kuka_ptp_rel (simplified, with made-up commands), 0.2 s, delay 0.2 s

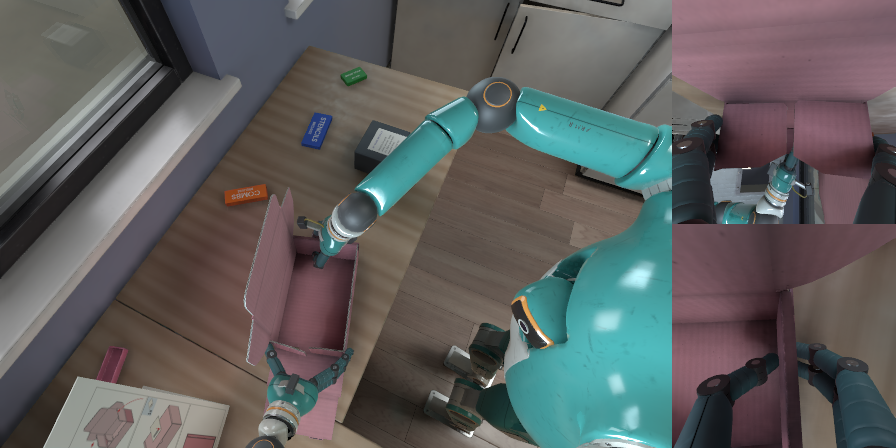R joints 103 25 -96 76 -103 57 -33, 578 55 28, 39 12 -91, 38 -92 5, 10, tips 0 -13 142, 12 14 144, -12 14 144. L joints 55 84 -67 97 -25 42 -4, 466 249 40, 22 -81 -54, 97 26 1, 126, tips 0 93 133, 12 -74 146, -12 -77 145. Torso joints 473. Base. Camera 326 319 824, 28 -38 -88, -85 -52 -4

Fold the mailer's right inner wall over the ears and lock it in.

R: PTP_REL {A1 -0.51, A2 0.67, A3 0.52, A4 0.00, A5 0.68, A6 -0.66, A7 -0.58}
R: GRIP(0.0)
R: SET_thumb({thumb_x 0.0, thumb_y 3.1, thumb_z -0.5})
R: SET_index({index_x 0.0, index_y -1.5, index_z 0.2})
R: SET_middle({middle_x 0.0, middle_y -2.5, middle_z -0.4})
L: PTP_REL {A1 0.06, A2 -0.03, A3 -0.03, A4 -0.01, A5 -0.05, A6 -0.02, A7 0.07}
